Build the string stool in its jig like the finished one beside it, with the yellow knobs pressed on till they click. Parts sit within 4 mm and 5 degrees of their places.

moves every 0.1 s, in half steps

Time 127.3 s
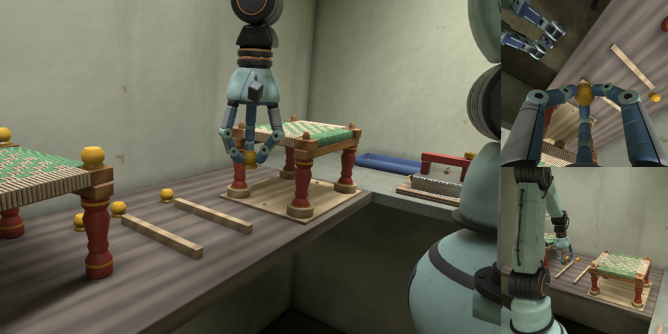C514 R506532419499600500412500548026t500479646i518511646m481511646e568414398

R565460573
R563458573
R565458573
R563460571
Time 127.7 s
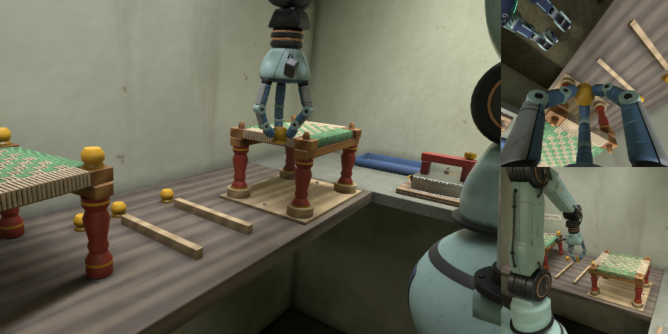C514 R518524433499600499412499548026t500479646i518511646m481511646e579411396

R561460571
R558462566
R550466559
R538476544
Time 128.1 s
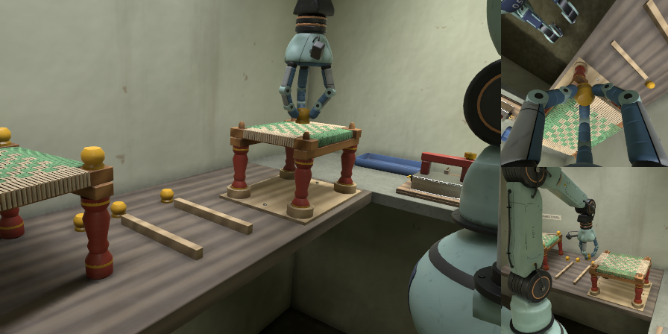C514 R531515448499600500412499548026t500479646i518511646m481511646e583410393

R527482533
R516488522
R509494511
R505496507
